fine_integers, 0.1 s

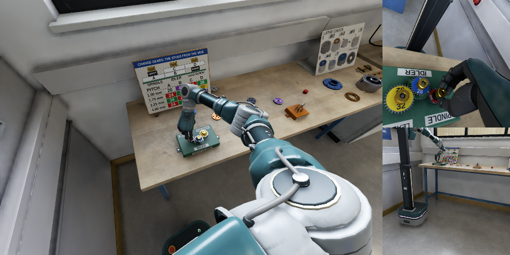R 490 -248 935, -8 3 -100, -75 66 8, 10, tips 14 31 124, 24 59 125, 6 54 125, -10 43 56, -22 42 51. Base. Head -30 54. Camera 118 -40 1597, 51 -29 -81, -50 -87 0
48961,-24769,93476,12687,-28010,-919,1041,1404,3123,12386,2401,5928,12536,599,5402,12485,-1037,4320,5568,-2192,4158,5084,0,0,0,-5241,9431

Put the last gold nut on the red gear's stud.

48757,-24917,93304,5727,-30363,-1137,0,1719,5156,11671,2209,4780,12039,527,4643,12047,-1013,4267,5571,-2135,4111,5170,-3,-3,-2,-5229,9430
